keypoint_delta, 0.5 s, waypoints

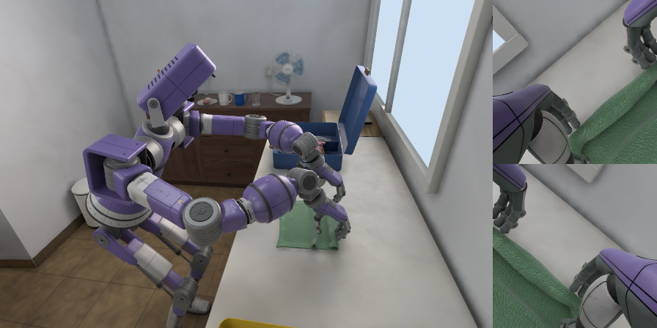R 212 641 676, -8 100 2, 99 8 -7, 39, tips 15 20 124, 21 74 125, 4 74 125, -13 74 122. L 248 641 840, -8 100 2, -93 -8 35, 39, tips 15 -20 124, 21 -74 125, 4 -74 125, -12 -75 122. Base. Camera 690, -4 49 87, 100 7 0

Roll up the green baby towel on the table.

R448476511526505498499498499t500507500i500493500m500494500r500493500 L447477511532503490494496504t501490499i500510500m500507500r500507500 B500500500
